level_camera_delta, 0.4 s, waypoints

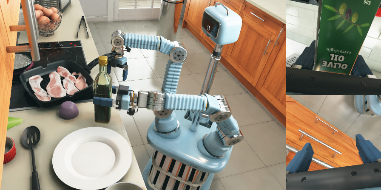R -68 833 1212, 0 100 0, 89 0 -46, 94. L -110 633 781, -100 0 6, -6 0 -100, 66. Camera 1670, 6 62 78, 100 -10 0

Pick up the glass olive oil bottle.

R500500500500500500500 L500474500500500500490
